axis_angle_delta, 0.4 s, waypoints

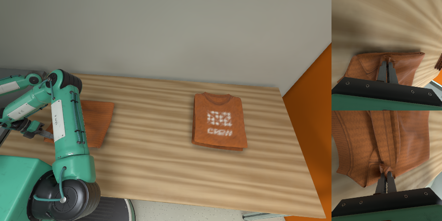R 369 118 44, 1 -56 -83, 1 -83 56, 5. L 612 114 46, 0 -57 -82, 0 -82 57, 4. Base. Camera 21 -506 884, 56 4 -83, 9 -100 1

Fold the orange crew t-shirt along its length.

right position: 0.0 0.1 -0.6; rotation: -0.57 -0.76 0.31 0.2; gripper: 0.0
left position: 0.0 0.2 -0.6; rotation: -0.92 -0.38 -0.07 0.5; gripper: 0.0
base: 0.0 0.0 0.0
